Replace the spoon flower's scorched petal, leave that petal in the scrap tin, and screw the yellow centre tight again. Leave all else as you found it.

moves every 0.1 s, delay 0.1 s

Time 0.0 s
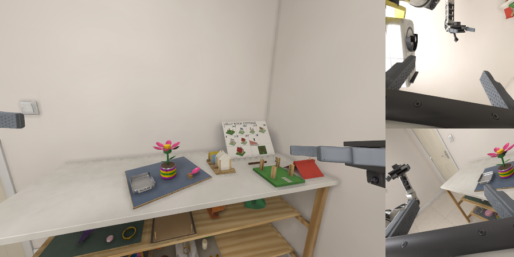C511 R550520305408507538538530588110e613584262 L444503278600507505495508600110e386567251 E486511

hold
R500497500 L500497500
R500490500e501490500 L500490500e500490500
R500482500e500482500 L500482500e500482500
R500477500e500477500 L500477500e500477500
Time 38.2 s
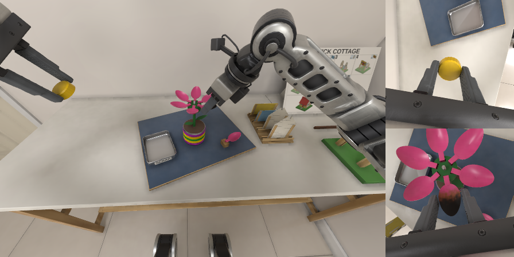C546 R511561330461587529560500580039e591549294 L433535310520590538491540409036e372520249 E500545

R500500500500500500497
hold
R500500500499500500497
hold
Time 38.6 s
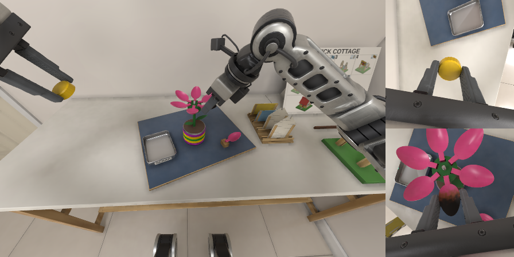C546 R511561330461587529560500580033e591549294 L433535310520590538491540409036e372520249 E500545

R500500500500500500500
R500500500501500500497
hold
hold
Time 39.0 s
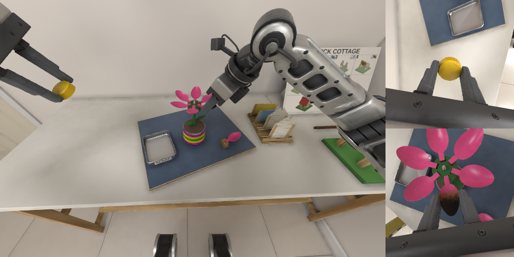C546 R511561330461587529560500580030e591549294 L433535310520590538491540409036e372520249 E500545

R500496500499500500497
R500490500
R498480499501502500500
R494472496501504501500
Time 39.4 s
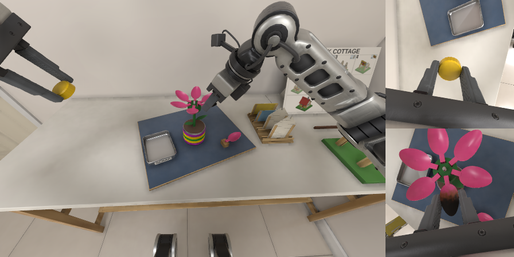C546 R511558330461588529560500580029e591548294 L433535310520590538491540409036e372520249 E500545

R482470489502508501500
R471473482502511502500
R462481477502512502500e470473515
R458490477502512502500e467468514
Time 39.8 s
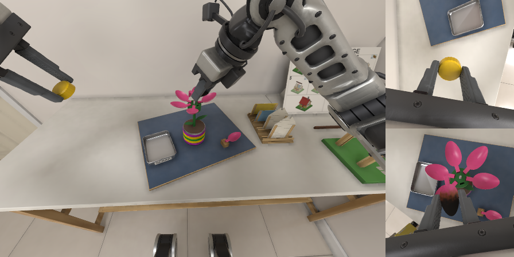C546 R502546324463586536570500572029e583540299 L433535310520590538491540409036e372520249 E500545

R456500479503512502500e465471511
R456511482502511502500
R459520487502510502500
R462529492502510502500
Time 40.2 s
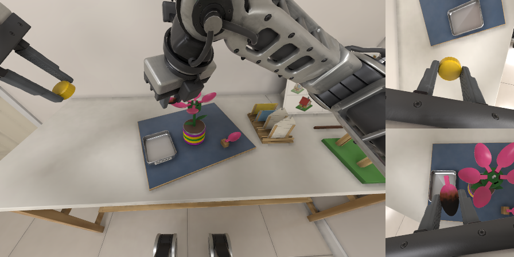C546 R483548316468584545581499559029e568529304 L433535310520590538491540409036e372520249 E500545

R468536498502510502500
R473542502502509502500
R479545507502508502500
R484546510501508501500
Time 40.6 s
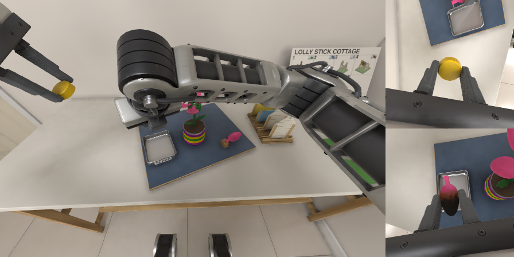C546 R470564316473581552588499547029e554534306 L433535310520590538491540409036e372520249 E500545

R489546513501508501500
R492544513502507501500
R496534511501505501500
R499522508501503501500
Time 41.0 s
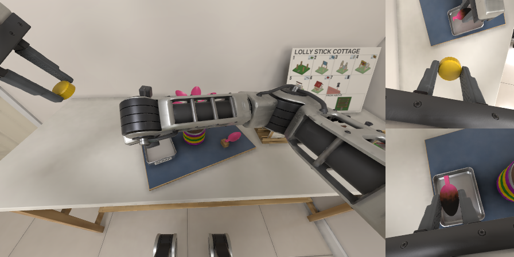C546 R465583321478580556593500537029e548544304 L433535310520590538491540409036e372520249 E500545

R500510504
hold
hold
R492500502
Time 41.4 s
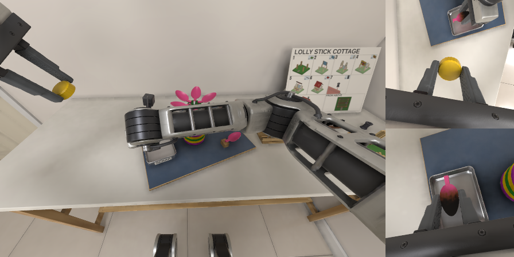C546 R465587322479579557594500535029e548547304 L433535310520590538491540409036e372520249 E500545

R483500504
R469500507
R458500510
R453500511
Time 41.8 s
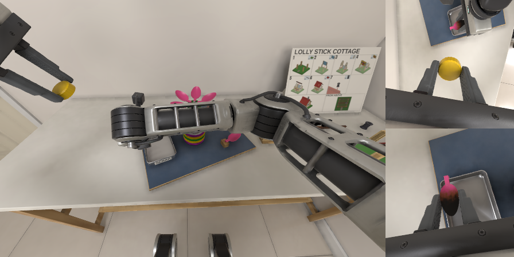C546 R456587325479580557594500535029e541547303 L433535310520590538491540409036e372520249 E500545

R454499510
R464499508
R476499505
R489500503 L500500500
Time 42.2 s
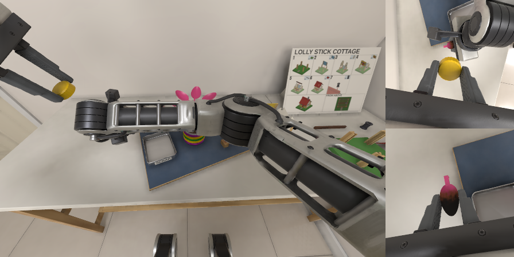C546 R439587329479580557594500535029e524545298 L433535310520590538491540409036e372520249 E500545

R496500501
hold
hold
R500509500
R500518500
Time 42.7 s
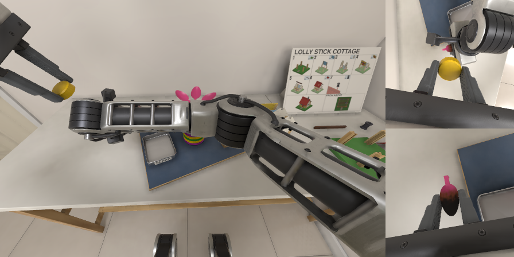C546 R437587329479580557594500535029e521545296 L433535310520590538491540409036e372520249 E500545

R500524500
R500525500
R501519500
R500511500
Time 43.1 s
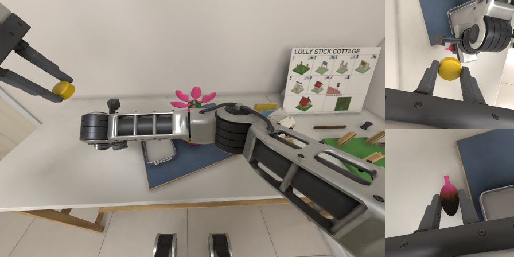C546 R437596329479580557594500535029e521549295 L433535310520590538491540409036e372520249 E500545

R500504500
hold
hold
R500500500499500500512
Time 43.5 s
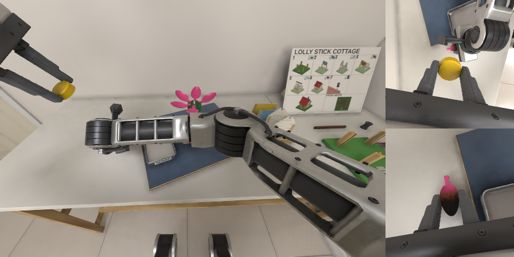C546 R437599329479579557594500535029e521551295 L433535310520590538491540409036e372520249 E500545

hold
R500500500500500500500
hold
R500496500
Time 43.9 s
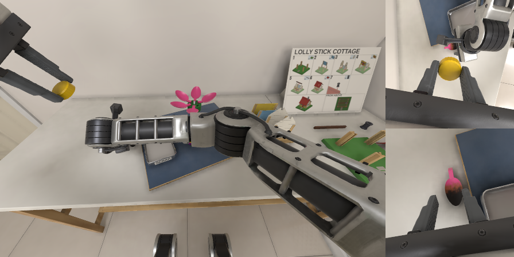C546 R437599329479580556594500535041e521551295 L433535310520590538491540409036e372520249 E500545

R500489500
R507480495
R519472487500499500500
R530468481500498500500
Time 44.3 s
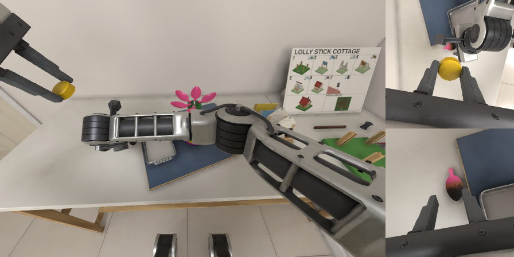C546 R438595328479580556594500535041e522549296 L433535310520590538491540409036e372520249 E500545

R536469477500497499500
R539471476500495499500
R541472476499494499500
R542472477499492499500
